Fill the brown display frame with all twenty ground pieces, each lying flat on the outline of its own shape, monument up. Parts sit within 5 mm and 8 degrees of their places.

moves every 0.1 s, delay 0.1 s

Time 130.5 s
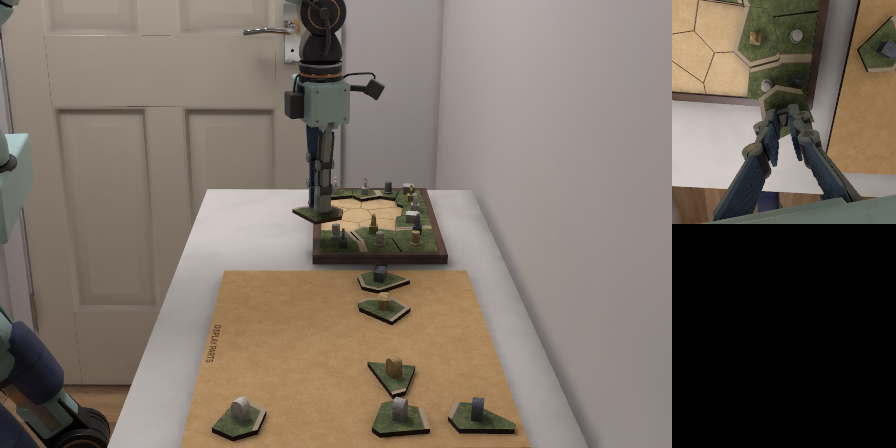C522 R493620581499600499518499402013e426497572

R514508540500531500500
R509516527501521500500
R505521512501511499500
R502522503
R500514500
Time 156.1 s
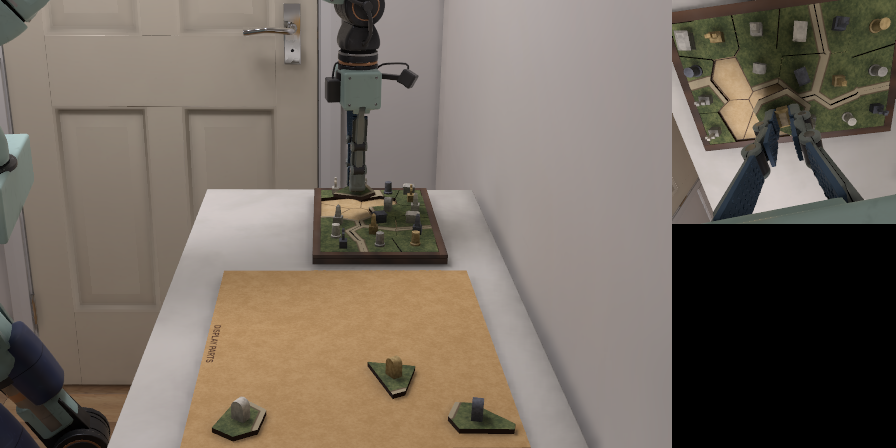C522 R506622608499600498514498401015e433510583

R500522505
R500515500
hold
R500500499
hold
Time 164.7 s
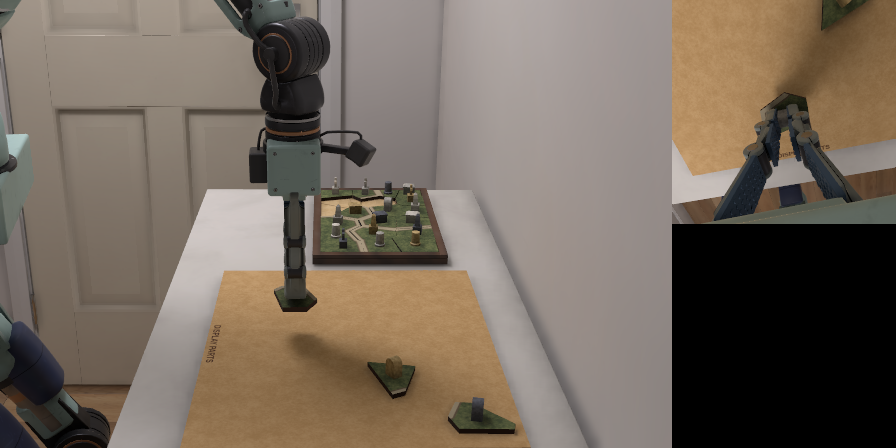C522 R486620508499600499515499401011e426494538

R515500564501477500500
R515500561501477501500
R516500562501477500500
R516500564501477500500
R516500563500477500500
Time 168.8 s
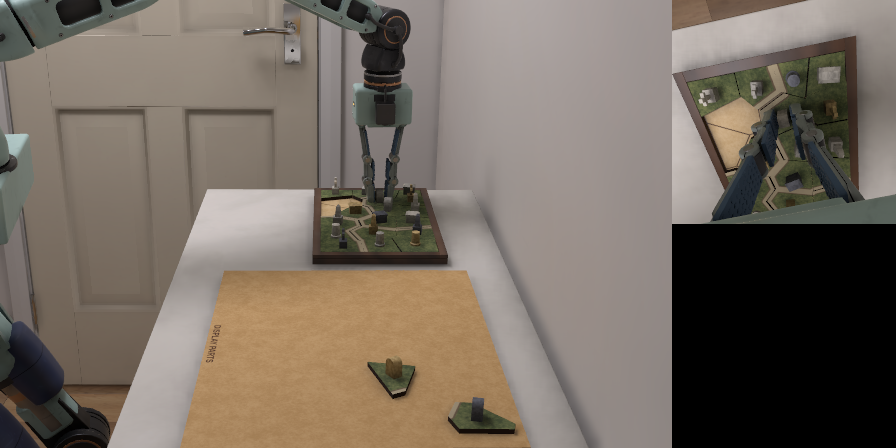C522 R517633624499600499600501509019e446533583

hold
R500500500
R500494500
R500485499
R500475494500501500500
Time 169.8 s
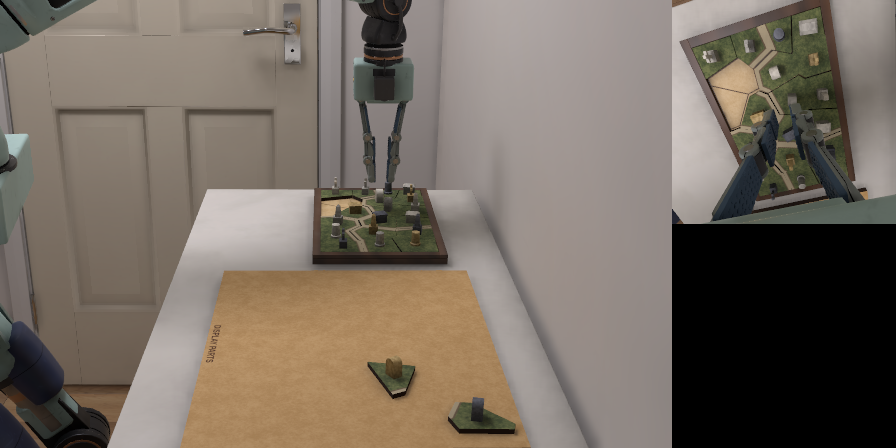C522 R516620606500600499600500496019e442516572

R500500434500514501500
R499500434500514500500
R499500435499513500500
R500500434499513500500e497490477
R500500433500514501500
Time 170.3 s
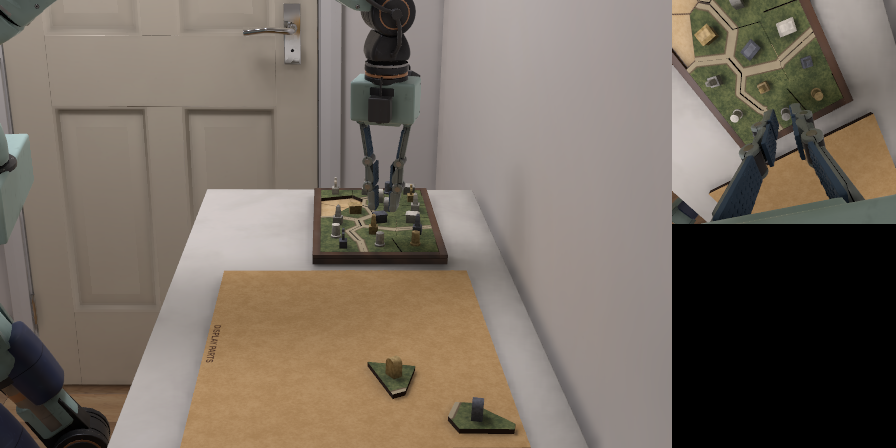C522 R516620570500600499595500470019e440508556

R499500434500514501500
R499500434499513500500
R499500435499513500500
R500500433500514500500
R500500434500514500500
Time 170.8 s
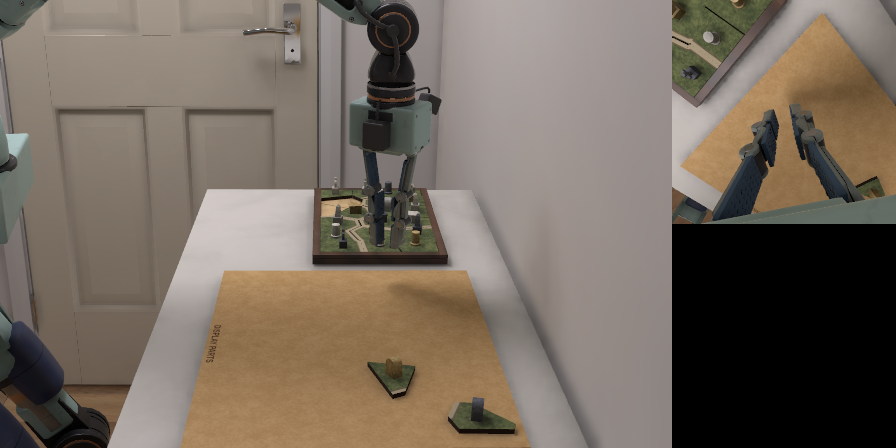C522 R515620534499600500585501447019e440507541

R499500432499514500500
R499500435499513500500
R500500433500514500500
R499500433500514500500
R499501436499513499500
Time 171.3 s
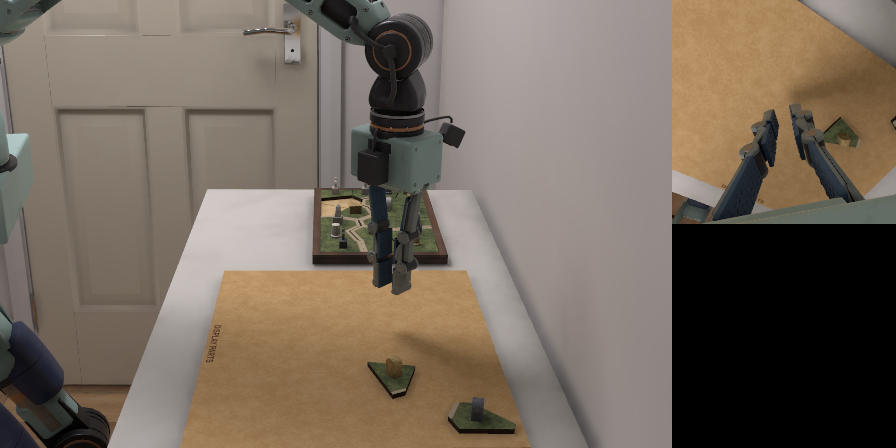C522 R514620498499600500568501427019e441512525

R499502441499512499500
R499505453500510500500
R500510469500506500500
R500510483499503500500
hold
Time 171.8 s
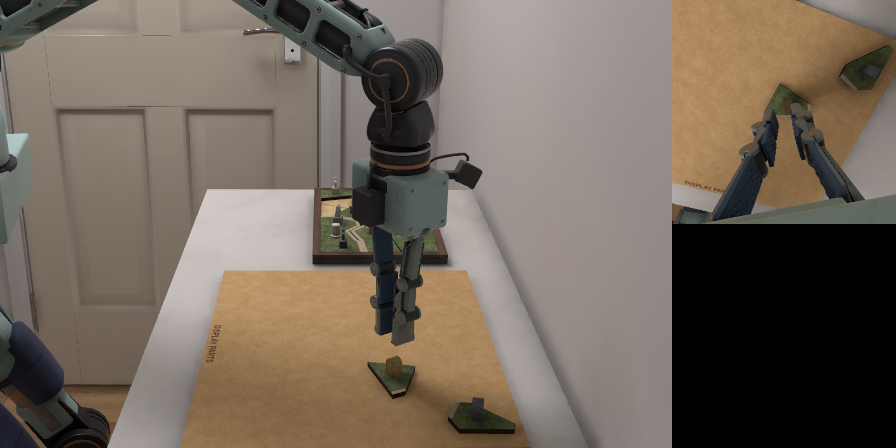C522 R514623477499600500557501418019e442520515

R500500499
hold
hold
R501509500500500500509
R500518500
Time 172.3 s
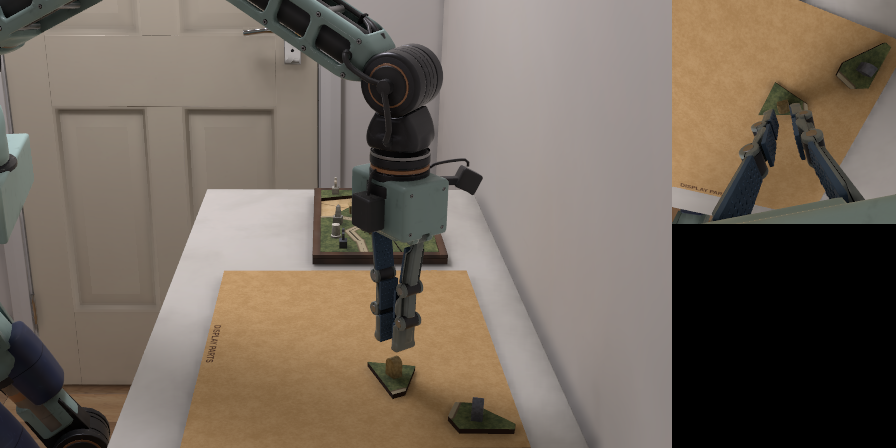C522 R514625476499600499556500417022e443522515

R500523500
R500521500
R500512500
R500505500
hold
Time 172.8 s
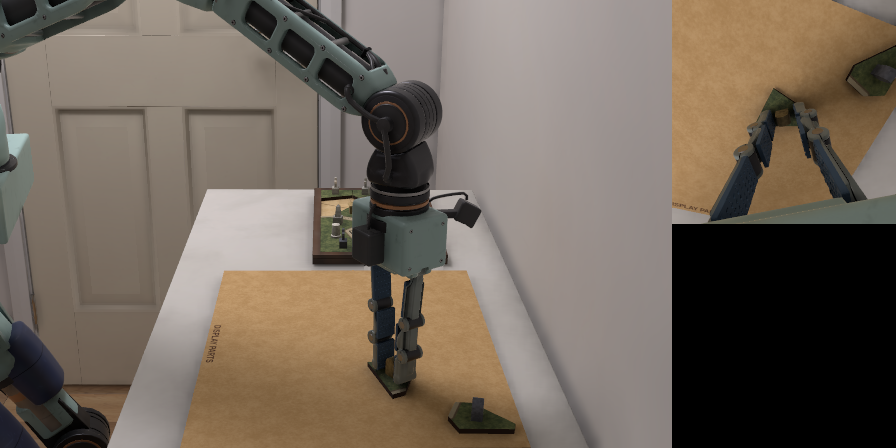C522 R514633476499600500556500417028e444526514

hold
R500500500500500500484
hold
hold
hold
hold
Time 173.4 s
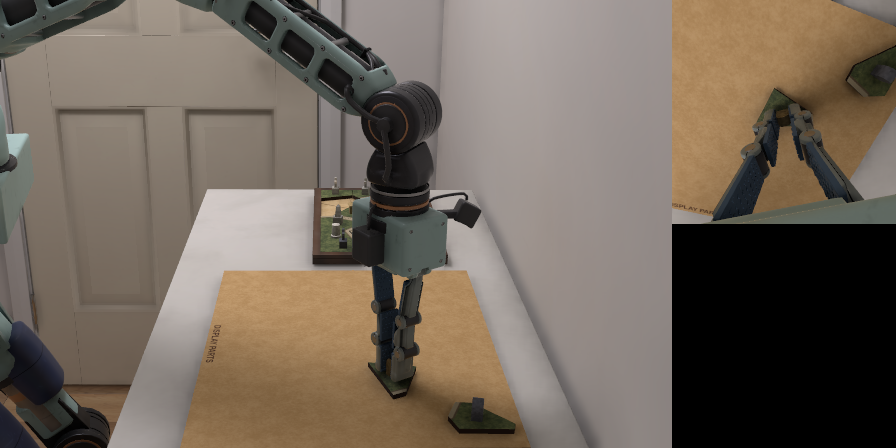C522 R514633476499600500556500417015e444526514

hold
R500500500500500500495
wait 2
R500489503
R499478509500501500500
R497470523500502500500
R495470537500502500500
R493480552500503500500
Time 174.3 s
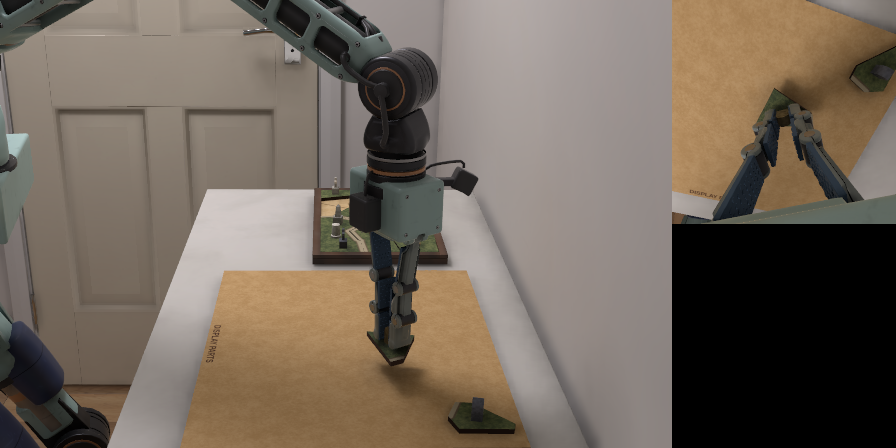C522 R513622485500600499554500416015e441515520

R492492561500504501500e493474537
R491499566500504501500e494479539
R491500567501504501500
R490500566501505501500
R491500567501505501500
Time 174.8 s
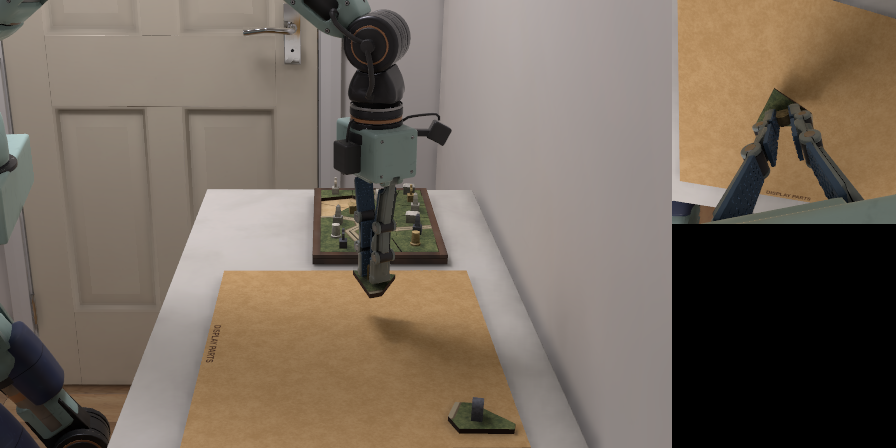C522 R508620520499600499547500412015e437503540

R492501566500504500500
R491500565500504500500
R491500566500504500500
R491500567501504501500
R491500566501504501500
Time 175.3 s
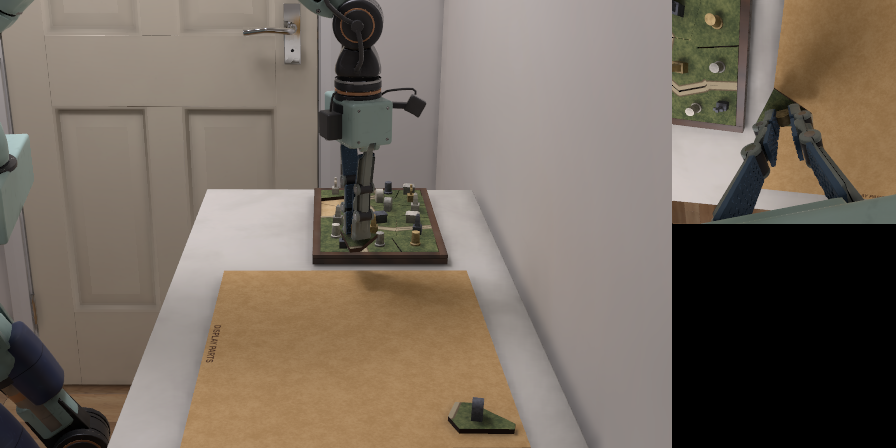C522 R504620556499600499540499408015e433499557

R490500567501505500500
R490500566500505500500
R491500567500504500500
R491500565501504500500
R491500564501504500500
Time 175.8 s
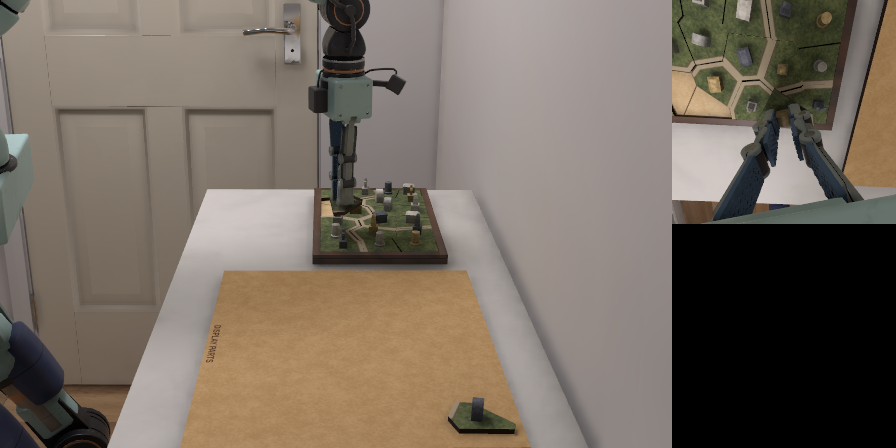C522 R499620592499600499532499405015e429501574

R492500559501504500500
R493502552500503500500
R495508535501502500500
R497516519501501500500e502511514
R499521507
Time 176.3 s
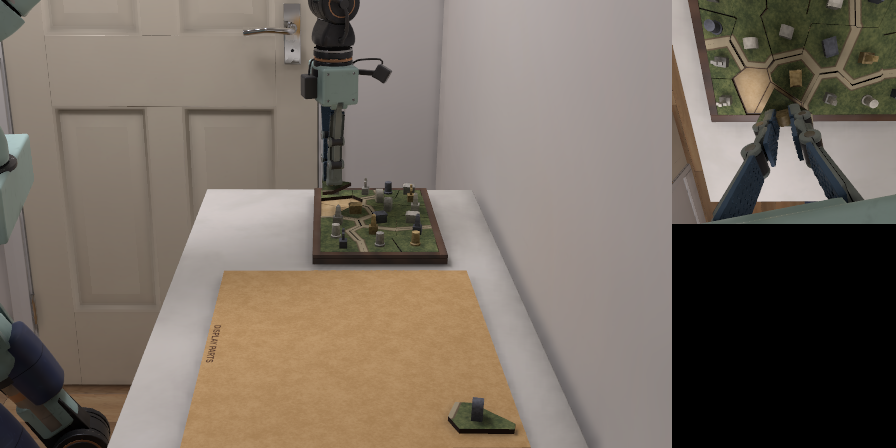C522 R496623615499600499527499404015e428507586

R500522502
R500514499
hold
hold
hold
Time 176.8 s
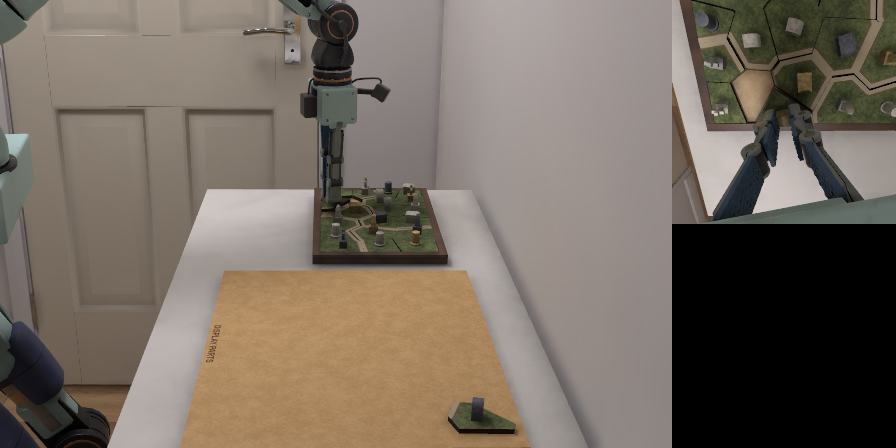C522 R496629615499600499527499404015e430509587

R501503499
R501505499500501500500
R500506500
R500505500
R499504499
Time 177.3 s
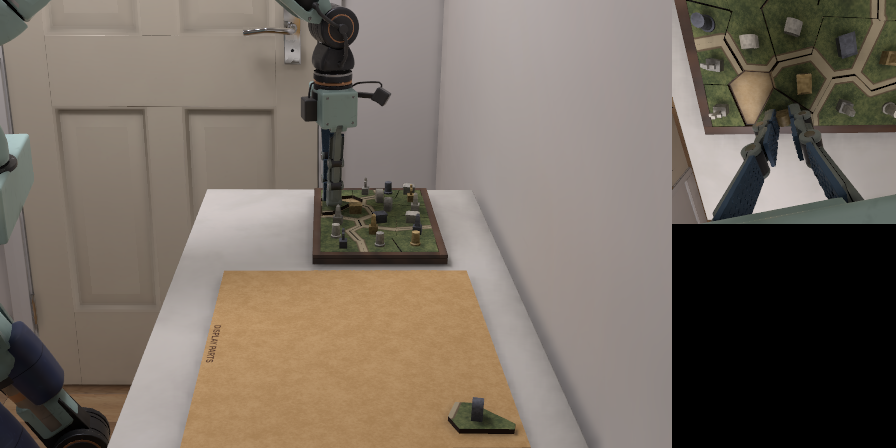C522 R496631615499600499526499404015e431510587

R499503498
R500502498
R500502499
hold
hold
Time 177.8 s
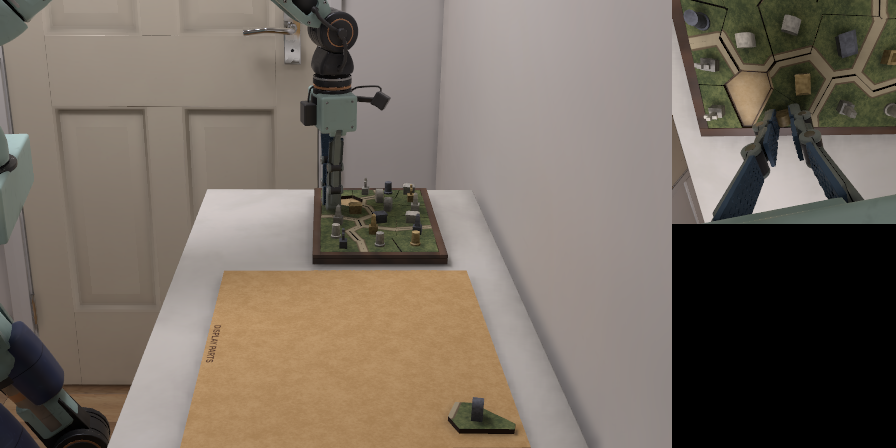C522 R496633614499600499526499404015e431511587

R500501500499500500510
R500501500499500500507
R500500500500500500500
hold
hold
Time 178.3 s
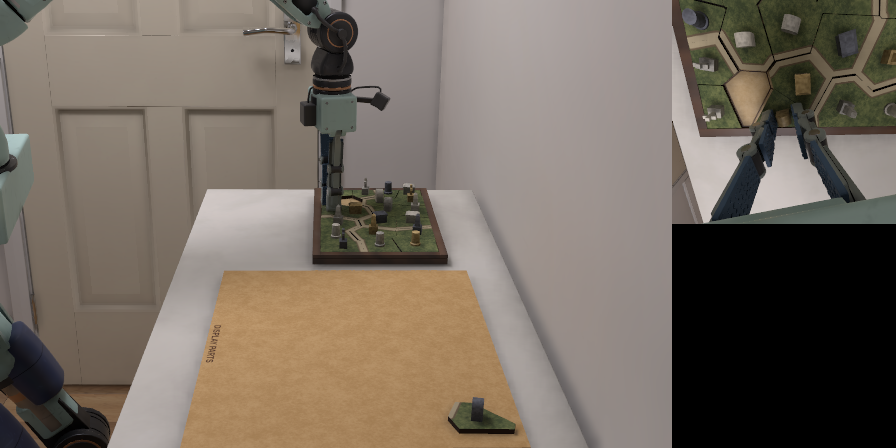C522 R496633614499600499526499404023e431511588

hold
R500498500
R500490500
R500481499500499500500
R503474492500497501500
R507471482500495501500
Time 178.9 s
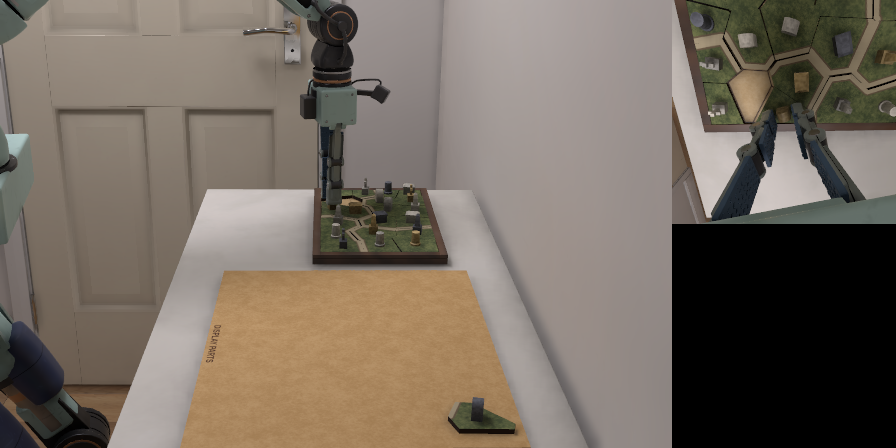C522 R496627614499600499528499404023e429507586

R512480467499492502500
R516492455498488504500
R520499446498485504500
R521501442498484504500
R521501440498484504500
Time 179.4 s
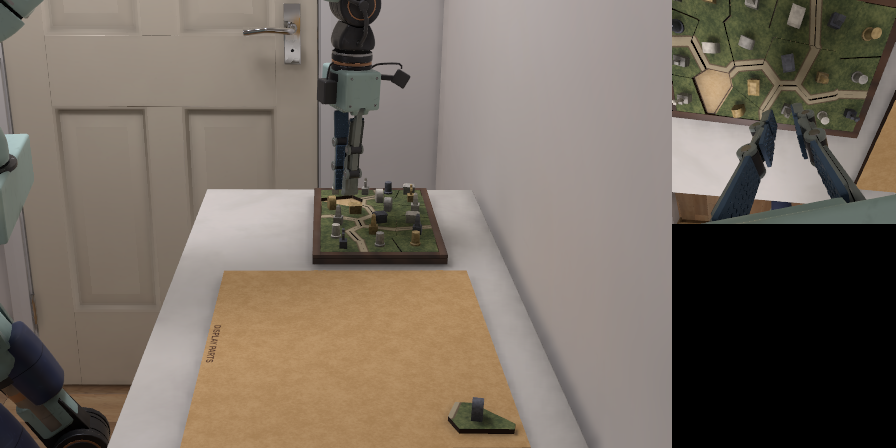C522 R504620592494600496547499412023e435507573

R521501440497483504500
R521500440497483504500
R521500441497484503500
R521501440496484503500
R521501440496483503500
